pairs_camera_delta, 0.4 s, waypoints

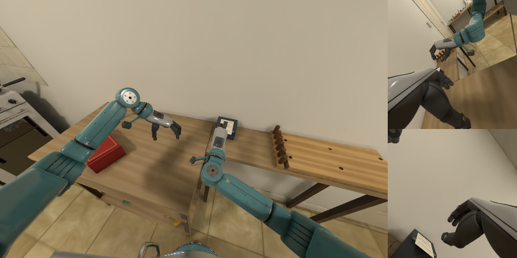R 125 12 594, 32 -20 93, 18 -95 -26, 28, tips 15 25 124, 21 68 126, 4 68 125. L -123 36 578, 0 72 69, -99 9 -9, 84, tips 15 3 125, 21 -96 126, 4 -96 125. Base. Camera 582, 0 -72 -69

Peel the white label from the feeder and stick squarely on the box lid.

R: position x=-1 y=+0 z=+0 grip=+1 thumb thumb_x=+0 thumb_y=+0 thumb_z=+0 index index_x=+0 index_y=+0 index_z=+0 middle middle_x=+0 middle_y=+0 middle_z=+0 | L: position x=-1 y=+0 z=+0 grip=-1 thumb thumb_x=+0 thumb_y=+0 thumb_z=+0 index index_x=+0 index_y=+0 index_z=+0 middle middle_x=+0 middle_y=+0 middle_z=+0 | base forward=+9 left=-45 turn_left=+2.0
